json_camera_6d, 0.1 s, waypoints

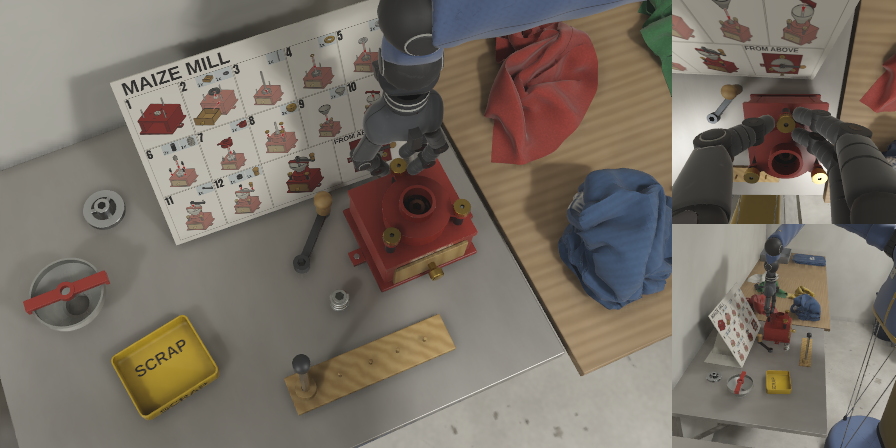R 91 -94 1202, 1 40 92, 94 -32 13, 22, tips 0 -24 177, 15 21 177, -15 22 178. Base. Camera 1213, -1 -40 -92
{"arm": {"position": [0.091, -0.094, 1.202], "rotation": [-0.343, -0.862, 0.375, 0.939, -0.317, 0.131], "gripper": 0.022, "thumb": [0.000, -0.024, 0.177], "index": [0.015, 0.021, 0.177], "middle": [-0.015, 0.022, 0.178]}, "base": [0.000, 0.000, 0.000]}

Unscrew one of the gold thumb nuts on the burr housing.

{"arm": {"position": [0.091, -0.094, 1.204], "rotation": [0.440, -0.826, 0.353, 0.898, 0.402, -0.180], "gripper": 0.025, "thumb": [0.000, -0.024, 0.177], "index": [0.015, 0.023, 0.178], "middle": [-0.015, 0.023, 0.178]}, "base": [0.000, 0.000, -0.001]}
